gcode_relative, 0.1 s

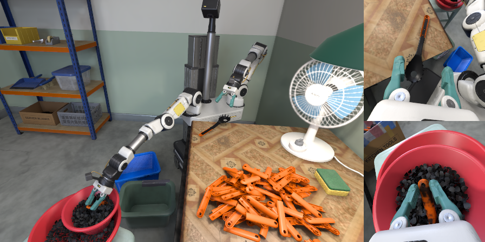R 423 -810 520, 40 -69 -60, -87 -50 0, 19. L 288 -103 810, 26 -61 -75, -92 -39 0, 72. Camera 1040 -693 1215, -79 36 -49, 41 91 2

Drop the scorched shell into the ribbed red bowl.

T1 G91 G1 X0.0 Y-0.1 Z-1.7 A0.0 B0.0 C0.0 S16.8
T2 G91 G1 X0.0 Y0.1 Z-2.1 A0.0 B0.0 C0.0 S72.0
